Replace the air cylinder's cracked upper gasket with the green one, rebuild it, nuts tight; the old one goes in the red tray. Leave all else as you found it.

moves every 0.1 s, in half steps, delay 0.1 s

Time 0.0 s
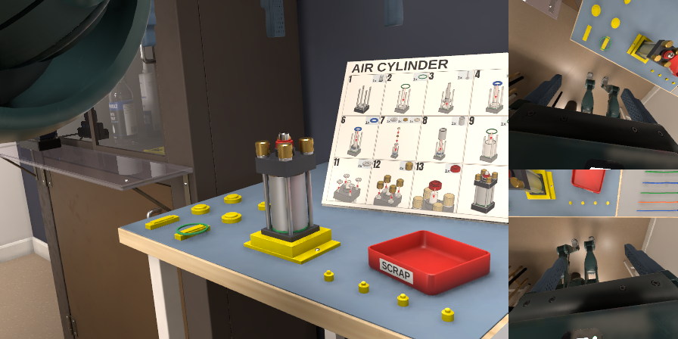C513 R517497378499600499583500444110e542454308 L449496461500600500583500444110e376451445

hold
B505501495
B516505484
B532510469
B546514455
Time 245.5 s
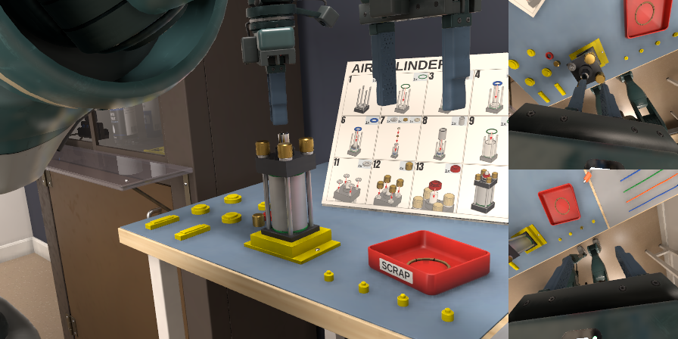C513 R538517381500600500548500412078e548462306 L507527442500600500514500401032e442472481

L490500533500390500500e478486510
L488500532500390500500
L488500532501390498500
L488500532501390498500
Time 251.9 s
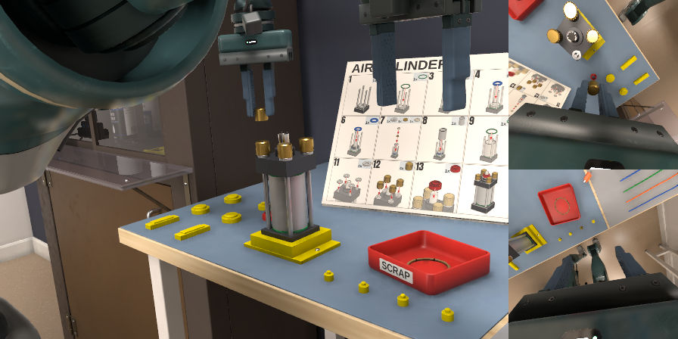C513 R538517381500600500548500412078e548462306 L502526464500600501402500517021e429462486

L532496451498396499500
L527518457498414499500e536488477
L520538469500434500500
L512544483500464500500
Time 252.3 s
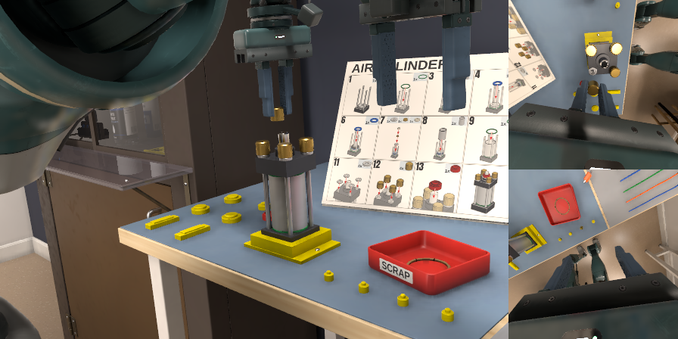C513 R538517381500600500548500412078e548462306 L508528455500600500412500452021e437458480

L505538493500486500500
L500520500
hold
L500500500
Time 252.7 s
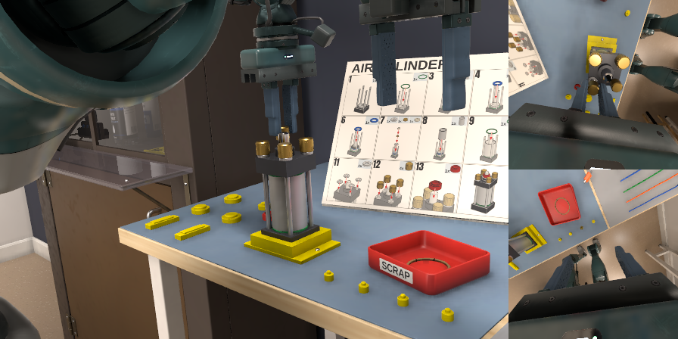C513 R538517381500600500548500412078e548462306 L509534454500600500418500443021e440460479

hold
hold
L500504500500506500500
L502508501500512500500
L502510501500522500500
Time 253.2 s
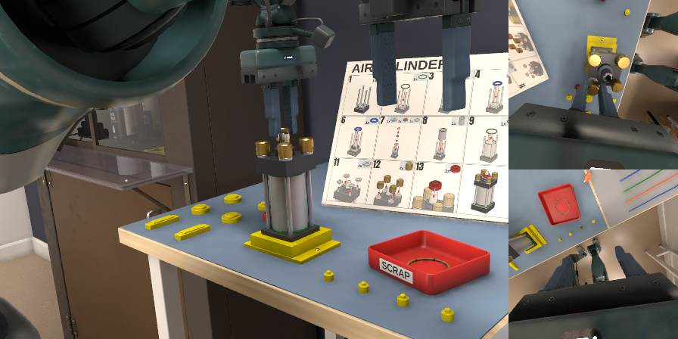C513 R538517381500600500548500412078e548462306 L509534454500600500416500445021e440461479

L502510501501530498500
L500510500500536500500
L498510499500532500500
L500506500500520500500
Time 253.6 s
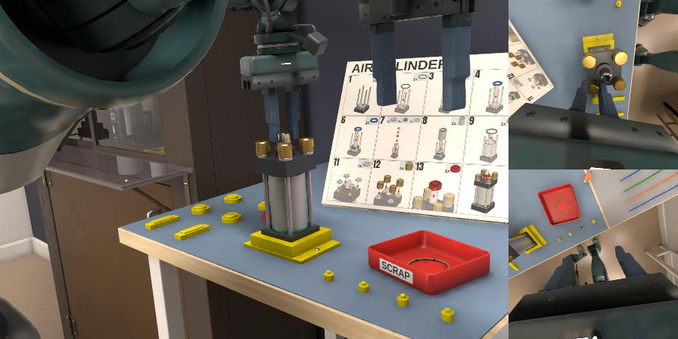C513 R538517381500600500548500412078e548462306 L509536454500600500407500464021e441463480

hold
hold
hold
L500502500500544500500
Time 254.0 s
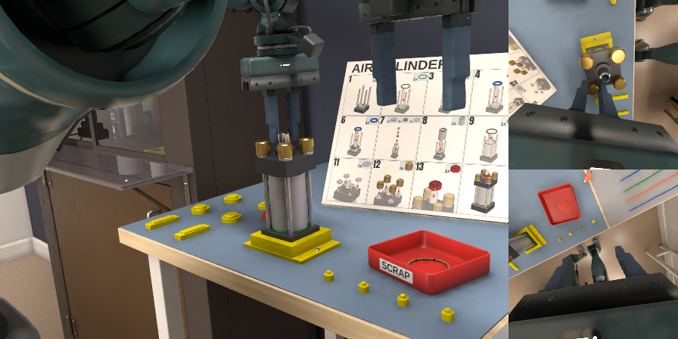C513 R538517381500600500548500412078e548462306 L509537454500600500405500470021e441463480

L499502502500588500500
L499502502500610500500
L499502502500612500500
L499502502500612500500
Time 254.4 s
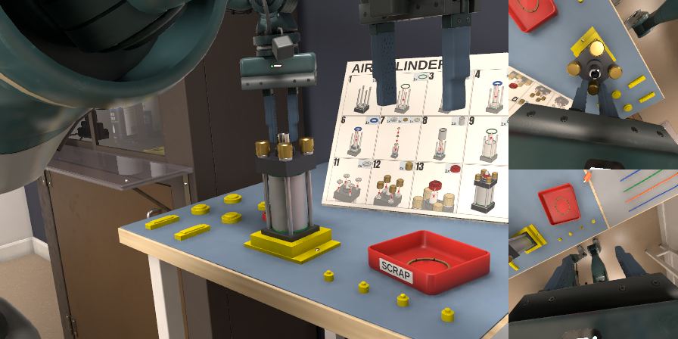C513 R538517381500600500548500412078e548462306 L509537454500600500404500529021e440465481

L501502503500612500500
L502502501500612500500
L502502501500612500500e502506501
L502502501500612500500
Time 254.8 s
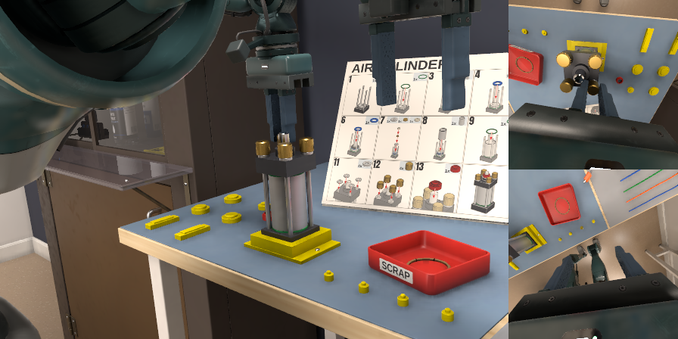C513 R538517381500600500548500412078e548462306 L509537454500600500454500589021e440469482

L503502499502612501500
L503502499500612500500
L503502499500614500500
L503502499499614502500
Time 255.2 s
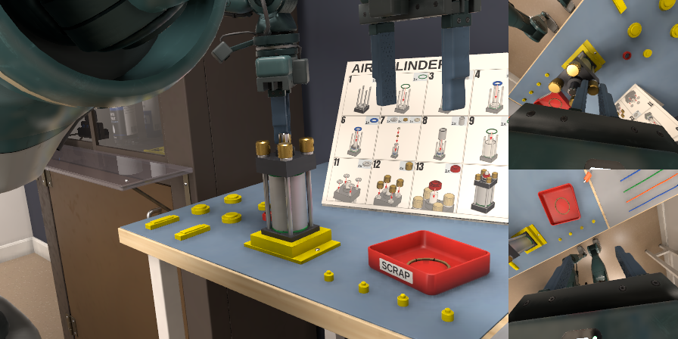C513 R538517381500600500548500412078e548462306 L509537454500600500531500595021e440470483

L503502497499612502500
L502502496500612500500
L502502496498612499500
L502502496497612501500e500502500
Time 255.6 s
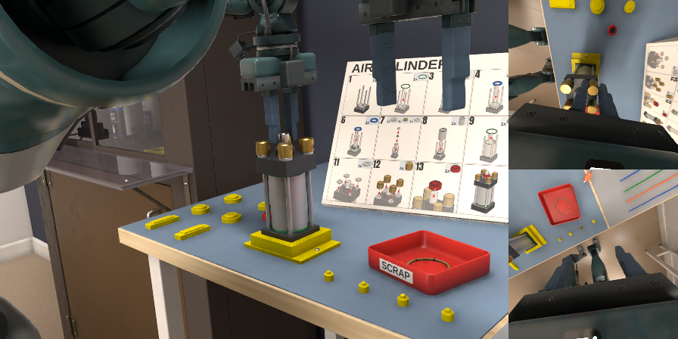C513 R538517381500600500548500412078e548462306 L509537454500600501590499543021e440473483

L501502494499612502500
L501502494499614502500
L500502496499614502500
L500502496497612501500
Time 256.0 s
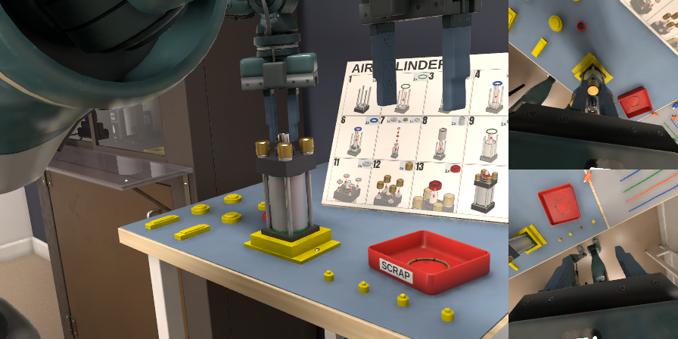C513 R538517381500600500548500412078e548462306 L509537454500600501594500465021e440474483

L498500495499612502500
L498500495499612502500
L497502497499614502500
L499502497499614502500
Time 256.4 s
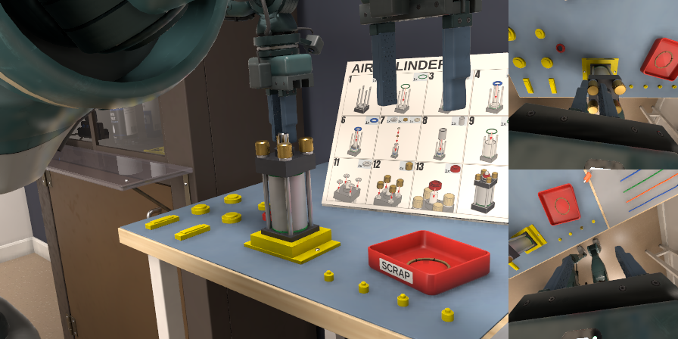C513 R538517381500600500548500412078e548462306 L509537454501600500540500408021e440476484

L499502497501606503510
L496502498501568503506
hold
L500500500
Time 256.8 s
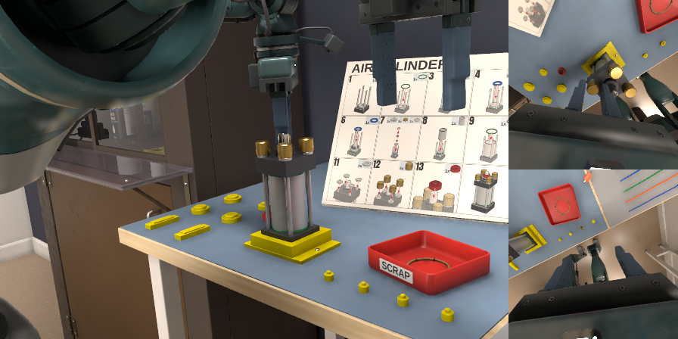C513 R538517381500600500548500412078e548462306 L509537454500600500481501402027e440477484

L502500501500492500500
L500500500500454500500e501488498
L500498500500412500500
L501498498500390500500
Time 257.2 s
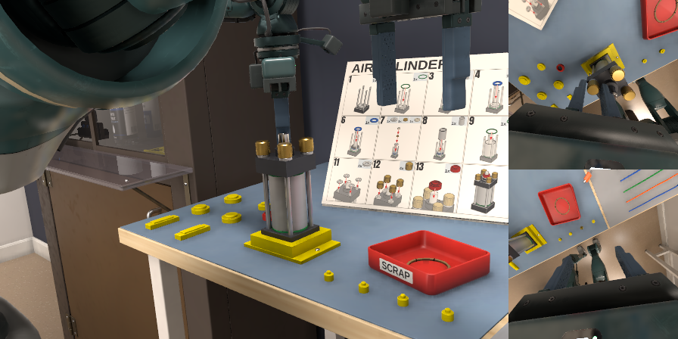C513 R538517381500600500548500412078e548462306 L509537454500600501502501400027e440477484

L500500500500384500500
L500500500501384498500
L500500500501384498500
L500500500501384498500
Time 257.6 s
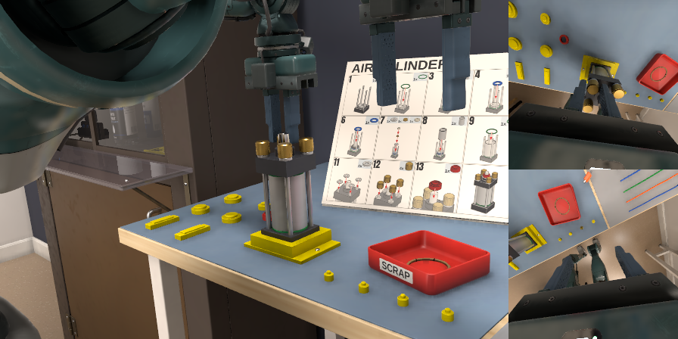C513 R538517381500600500548500412078e548462306 L509537454500600501574501433027e440475483

L500500500499384497500e498488499
L500500500499384497500
L500498500500384500500
L500498500500384500500
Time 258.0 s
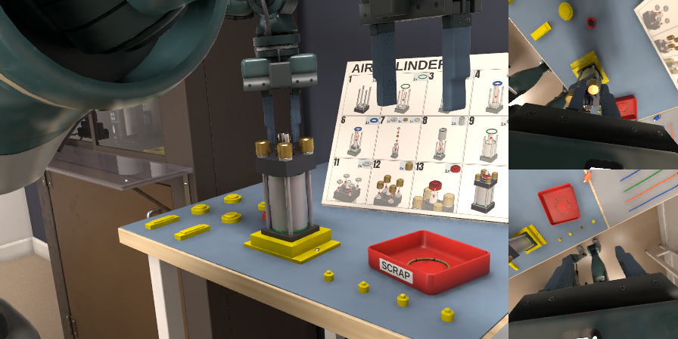C513 R538517381500600500548500412078e548462306 L509537454500600500600500510027e440474483

L500500500500384500500
L500500500500384500500
L500500500500384500500e499484497
L500500500501384498500
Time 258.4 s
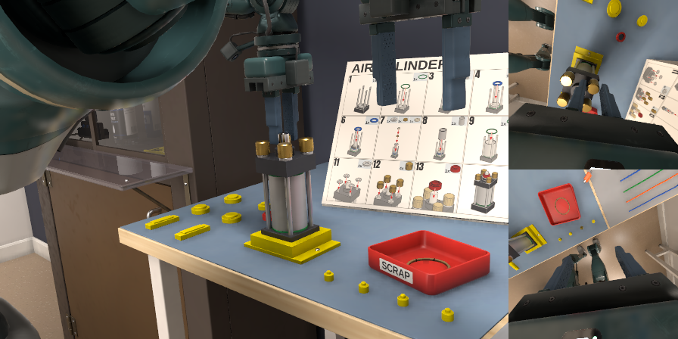C513 R538517381500600500548500412078e548462306 L509537454500600500560500580027e440472483

L500500500501384498500
L500500500500384500500
L500500500500384500500
L500498500500384500500
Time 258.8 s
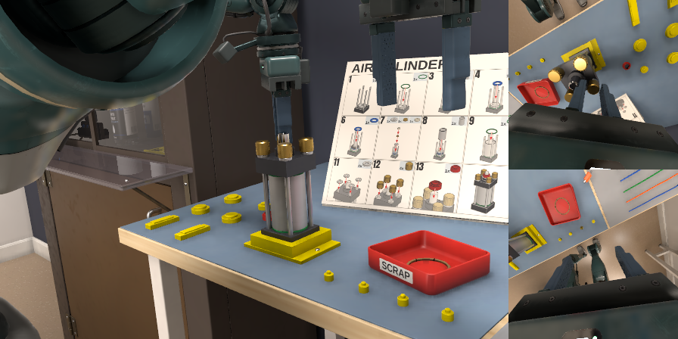C513 R538517381500600500548500412078e548462306 L509537454500600500481500598026e440470482

L498500499501386498500e500482496
L500500500501384498500
L501500498500384500500
L500498500500384500500
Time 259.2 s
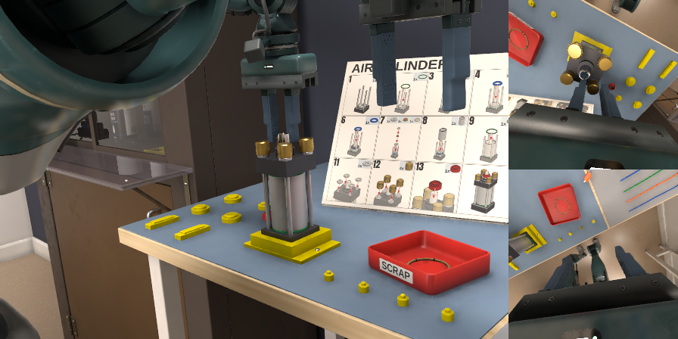C513 R538517381500600500548500412078e548462306 L509537454500600500415500553027e440467482

L500500500500384500500
L500500500500384500500
L500500500500384500500
L500500500500384500500e501478492
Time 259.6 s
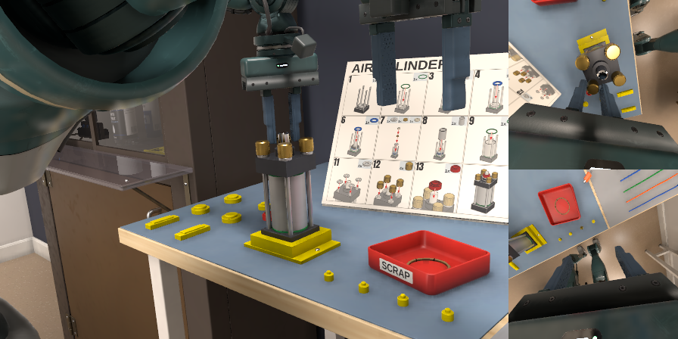C513 R538517381500600500548500412078e548462306 L509537454500600500404500473027e440464481

L498500499500392500500
L500498500501430498500
hold
L500500500500496500500
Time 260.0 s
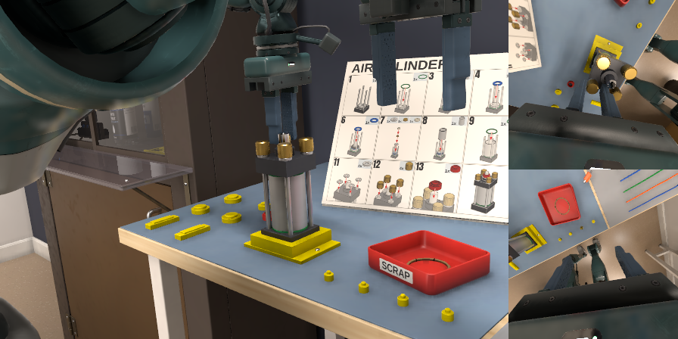C513 R538517381500600500548500412078e548462306 L509537454500600500437500422027e441461479

L500500500500500500494
hold
L500500500500500500494
hold
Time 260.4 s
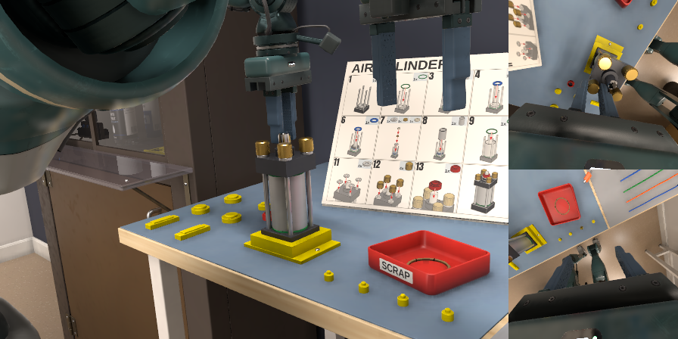C513 R538517381500600500548500412078e548462306 L509537454500600500438501422021e441461479

hold
L499500497500500500494
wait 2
L499500497499548502500
L498500499499594502500
L498500499499616502500
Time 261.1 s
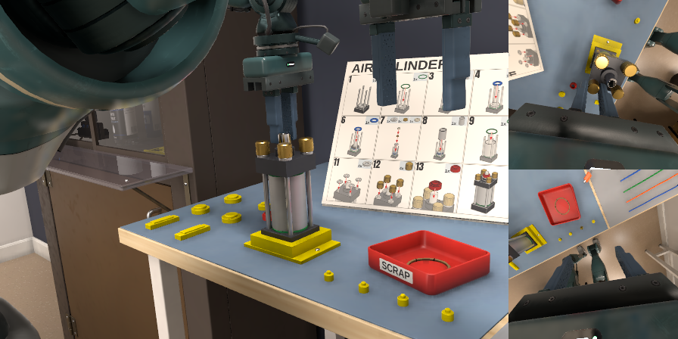C513 R538517381500600500548500412078e548462306 L509537454500600501423500437021e441461479

L499500497499616502500
L499500497499616502500
L499500497499618502500
L499500497499618502500
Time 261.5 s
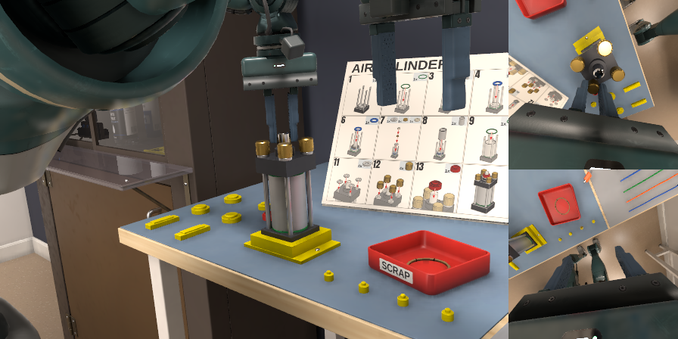C513 R538517381500600500548500412078e548462306 L509537454500600501401500513021e440465481

L498502499499618502500e498510504
L501502498499618502500
L501502498499618502500
L501502498499616502500
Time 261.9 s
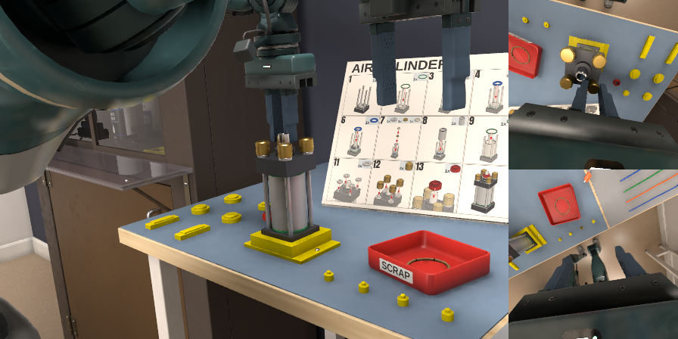C513 R538517381500600500548500412078e548462306 L509537454500600501443499582021e440468482

L501502498498616499500
L501502498498616499500
L501502498500616500500
L501502498499616502500
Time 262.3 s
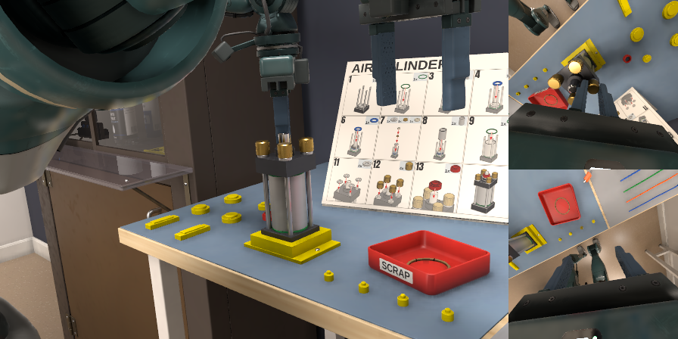C513 R538517381500600500548500412078e548462306 L509537454500600500522499597021e440471483

L501502498499616502500e499508502
L501502498499616502500
L501502498497616501500
L501502498497616501500
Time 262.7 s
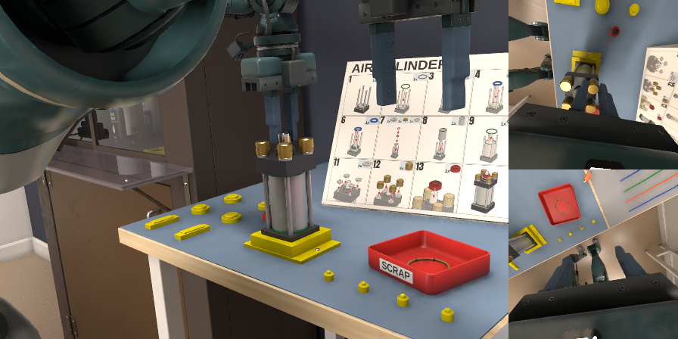C513 R538517381500600500548500412078e548462306 L509537454500600501587500550021e440472483

L501502498498616499500
L501502498500616500500e500502500
L501502498500616500500
L501502498499618502500
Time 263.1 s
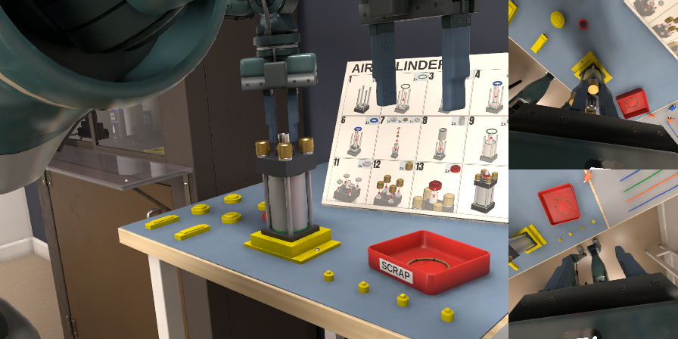C513 R538517381500600500548500412078e548462306 L509537454500600500595500470021e440474483

L501502498499618502500
L501502498499616502500
L501502498500616500500
L501502498500616500500
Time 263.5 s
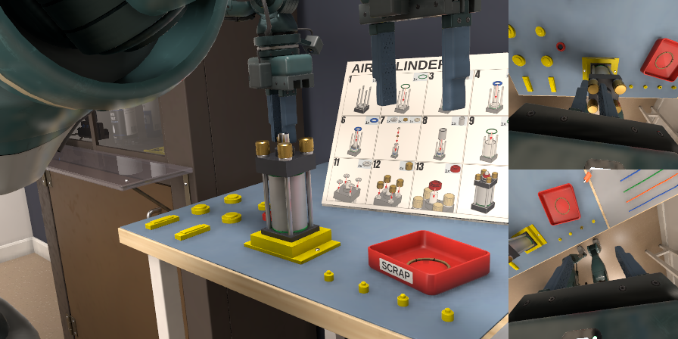C513 R538517381500600500548500412078e548462306 L509537454500600500542500409021e440476483

L501502498499608502510
L501502498499570502506
L500500500500528500500
hold
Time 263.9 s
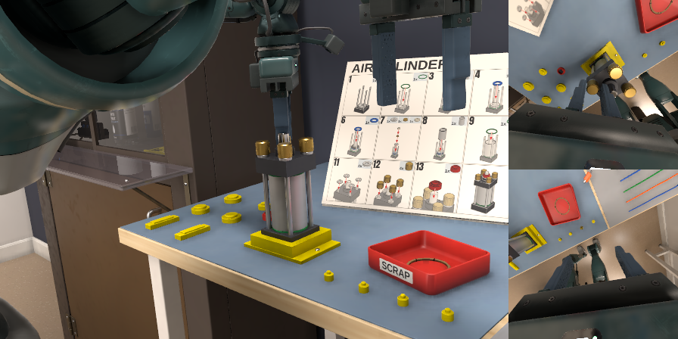C513 R538517381500600500548500412078e548462306 L509537453500600500481500402026e440478484

L500500500500492500500
L500500500500454500500e501488498
L500500500500412500500
L500500500501388498500
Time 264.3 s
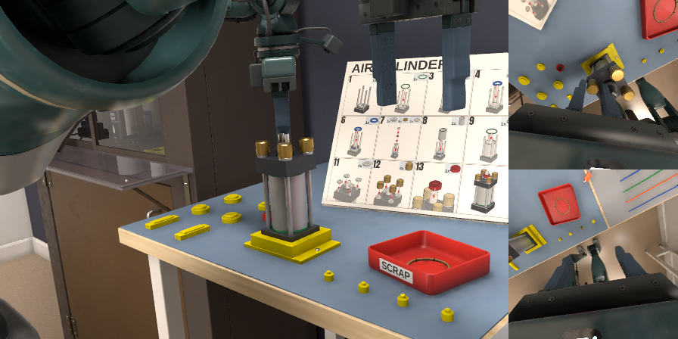C513 R538517381500600500548500412078e548462306 L509537454500600500502500400027e440477484

L500500500501384498500
L500500500500384500500
L500500500500384500500
L500500500500384500500
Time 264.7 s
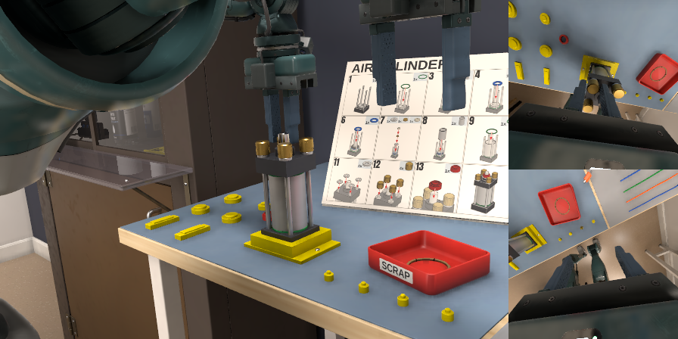C513 R538517381500600500548500412078e548462306 L509537454500600500575500433027e440476483

L500498500501384498500
L500498500501384498500e498486499
L500500500501384498500
L500500500500384500500
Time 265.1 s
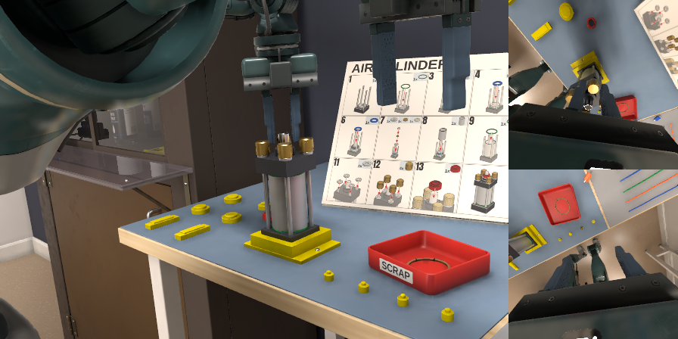C513 R538517381500600500548500412078e548462306 L509537454500600501600500510027e440474483

L500500500498384499500
L500498500501384498500
L500500500501384498500e499484497
L500500500500384500500
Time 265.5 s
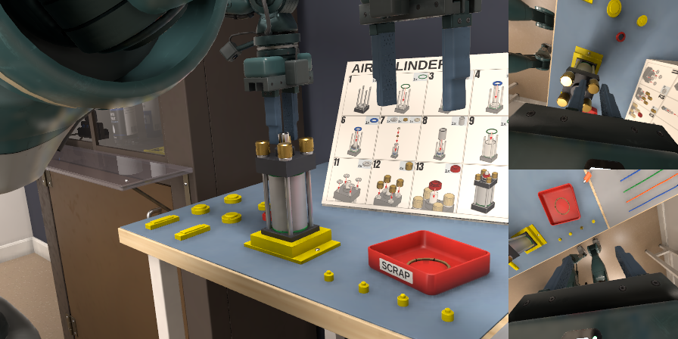C513 R538517381500600500548500412078e548462306 L509537454500600500560500580027e440473483

L500500500500384500500
L500500500500384500500
L500500500501384498500
L500498500501384498500
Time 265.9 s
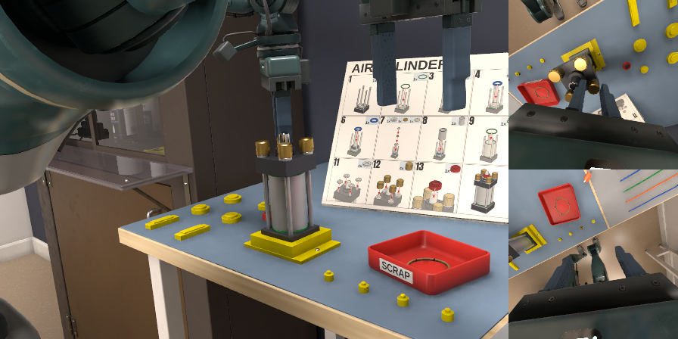C513 R538517381500600500548500412078e548462306 L509537454500600500481500598026e440470482

L500498500500384500500e502482495
L500500500500384500500
L500500500500384500500
L500500500501386498500
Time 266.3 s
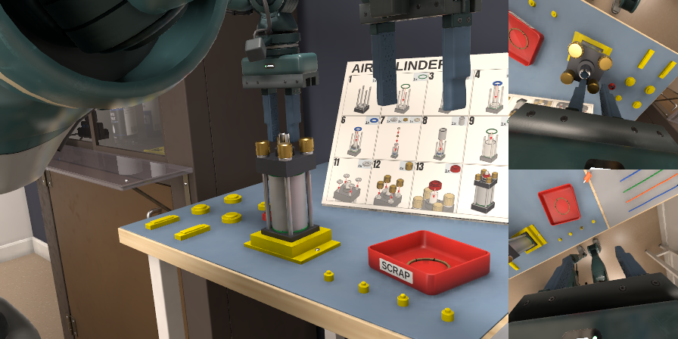C513 R538517381500600500548500412078e548462306 L509537454500600500415500553027e440467482

L500500500501386498500
L499500497500384500500
L500498500500384500500
L502498501500384500500e501478492
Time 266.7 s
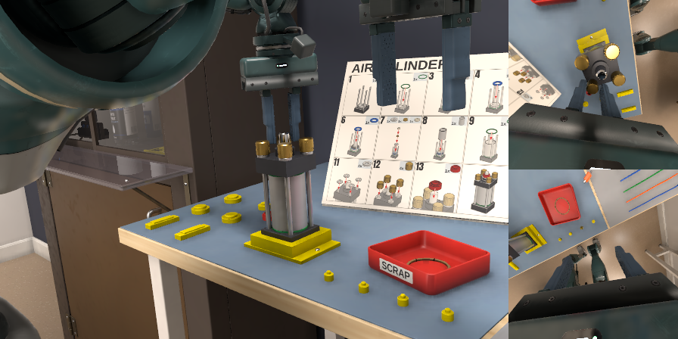C513 R538517381500600500548500412078e548462306 L509537454500600500404500473027e440465481

L500500500500392500500
L500500500500430500500
L500500500500472500500
L500500500
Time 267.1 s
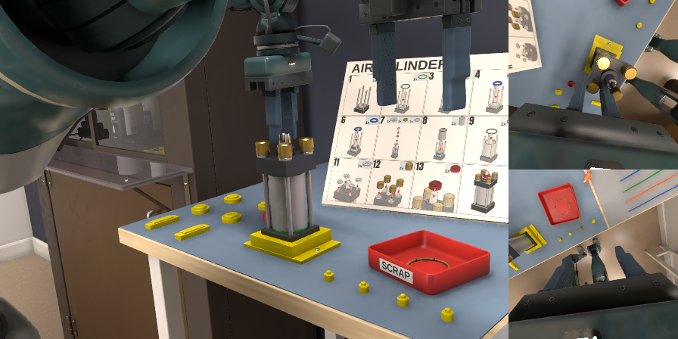C513 R538517381500600500548500412078e548462306 L509537454500600500437500422027e441461479

L500500500500500500494
hold
L500500500500500500494
L498500499500500500494
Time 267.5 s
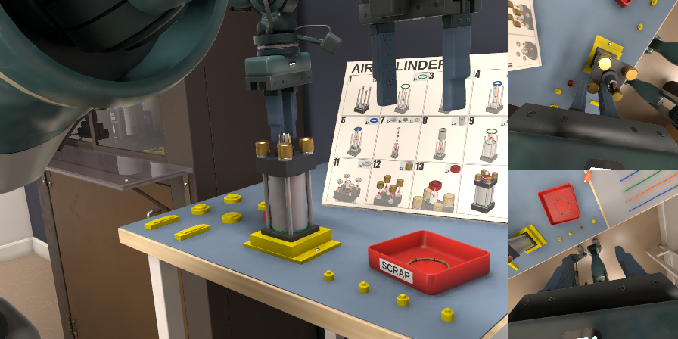C513 R538517381500600500548500412078e548462306 L509537454500600500438500422021e441461479

hold
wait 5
L498500499500546500500
L498500499500592500500
L498500499500616500500
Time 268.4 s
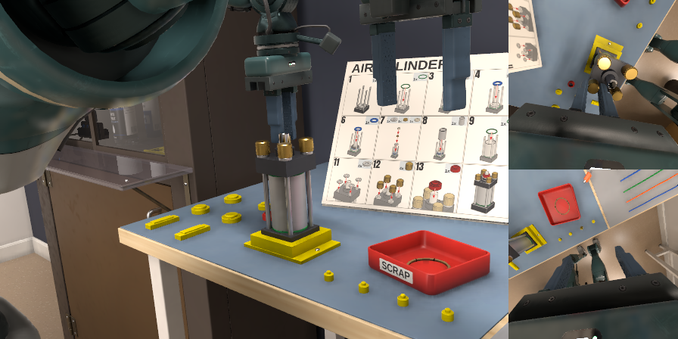C513 R538517381500600500548500412078e548462306 L509537454500600500430500429020e441462480

L498500499499618502500
L498500499499618502500
L500502500499616502500
L500502500500616500500
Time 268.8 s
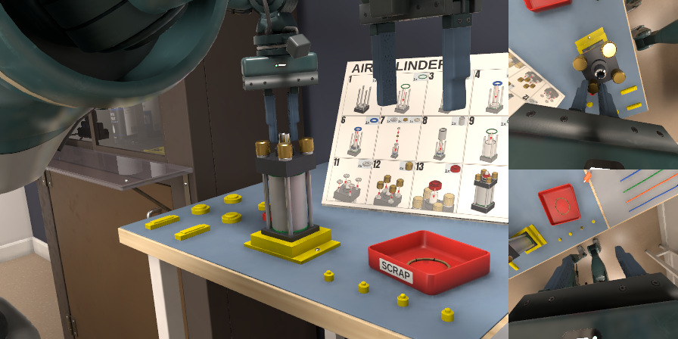C513 R538517381500600500548500412078e548462306 L509537454500600500400500504020e440465481

L500502500500616500500
L500502500500616500500e499506502
L500502500499616502500
L500502500499616502500
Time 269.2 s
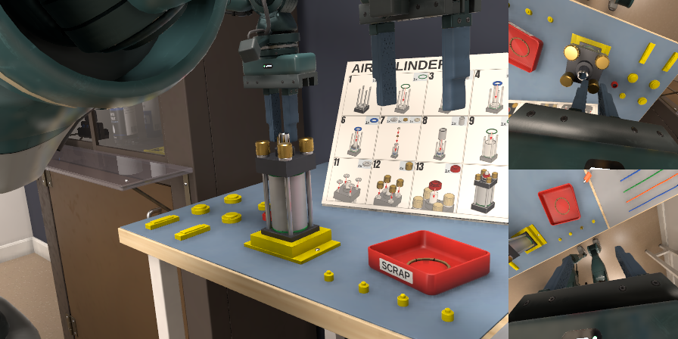C513 R538517381500600500548500412078e548462306 L509537454500600500435500576020e440468482

L500502500500616500500
L501502498500616500500
L501502498500616500500
L501502498499616502500
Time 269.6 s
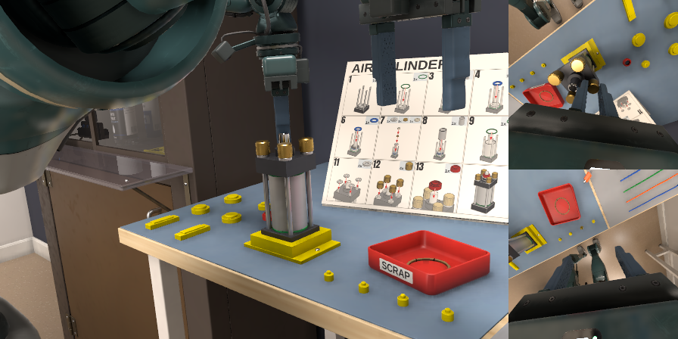C513 R538517381500600500548500412078e548462306 L509537454500600500512500599020e440471483

L501502498499616502500
L501502498499616502500
L501502498498616499500e499506502
L501502498498616499500
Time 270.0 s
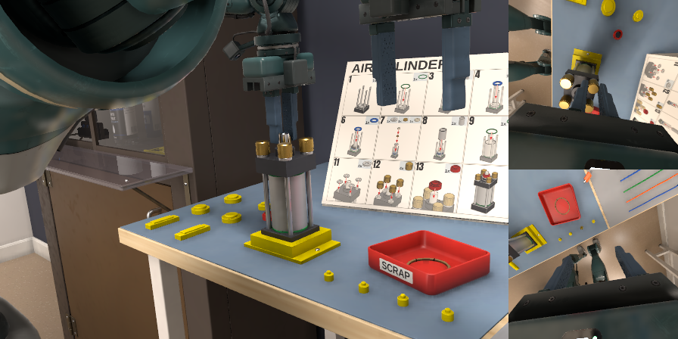C513 R538517381500600500548500412078e548462306 L509537454500600501581500558020e440473483

L501502498499616502500
L501502498499616502500
L501502498499616502500
L501502498499618502500
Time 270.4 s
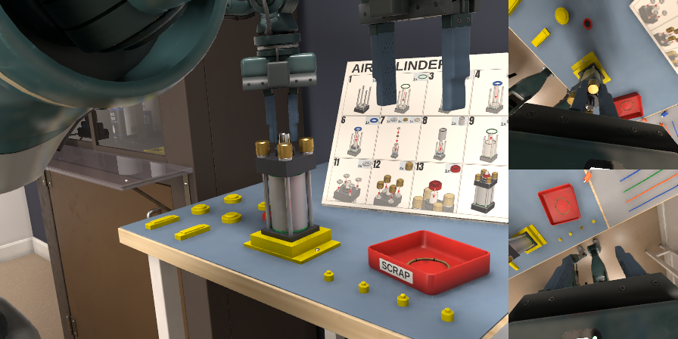C513 R538517381500600500548500412078e548462306 L509537454500600501598500480020e440474483

L501502498499618502500
L501502498499616502500
L501502498499614502500e500502500
L501502498500616500500
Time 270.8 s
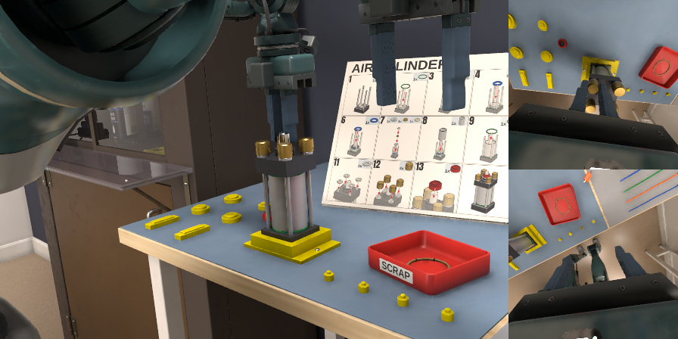C513 R538517381500600500548500412078e548462306 L509537454500600501551501414020e440476483

L501502498500610500510
L501502498499570502506
L500502500499528502500
hold
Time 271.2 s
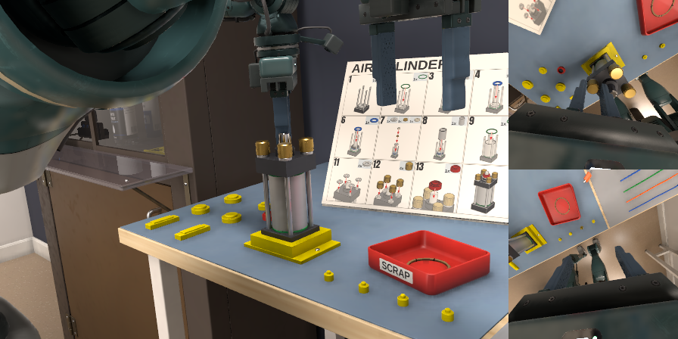C513 R538517381500600500548500412078e548462306 L509537454500600500483500402028e440477484

hold
hold
L500500500501456498500
L500500500501414498500
